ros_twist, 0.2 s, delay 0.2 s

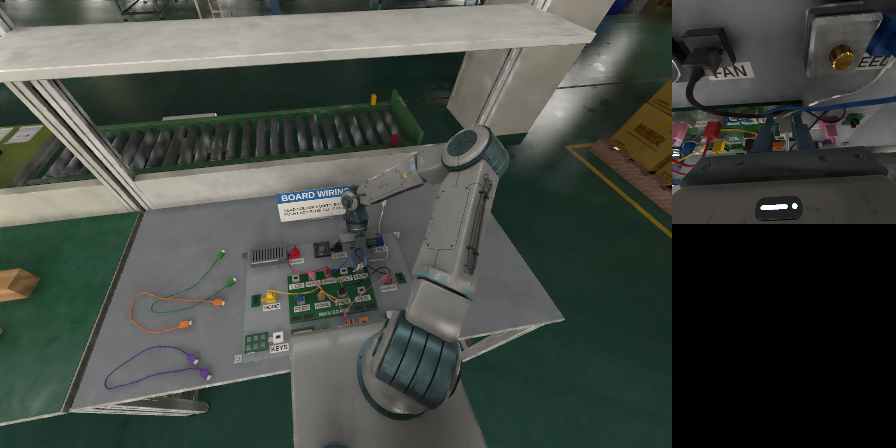R 400 -5 41, -53 0 -85, 2 -100 -1, 26. Base. Camera -3 138 802, 60 -10 -79, -16 -99 0

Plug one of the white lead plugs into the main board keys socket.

twist: {linear: {x: -0.001, y: -0.001, z: 0.019}, angular: {x: 0.00, y: 0.00, z: 0.00}}
gripper: {position: 0.021}
cmd_vel: {linear: {x: 0.000, y: 0.000}, angular: {z: 0.00}}
